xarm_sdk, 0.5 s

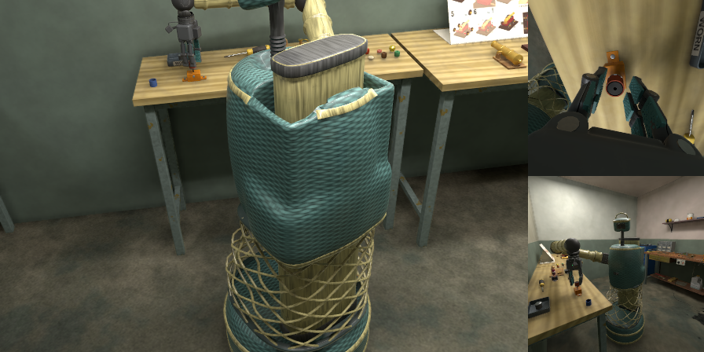R 671 -25 932, 0 0 -100, 61 -80 0, 40. Base. Camera -1001 741 1631, 69 -44 -57, -57 -82 -6
arm.set_servo_cartesian([670.7, -25.0, 932.2, -179.9, -0.3, 37.3])
arm.set_gripper_position(303)
base.move(0.0, 0.0, 0.0)

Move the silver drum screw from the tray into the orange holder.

arm.set_servo_cartesian([730.9, -39.6, 951.7, -179.9, -0.3, 33.7])
arm.set_gripper_position(333)
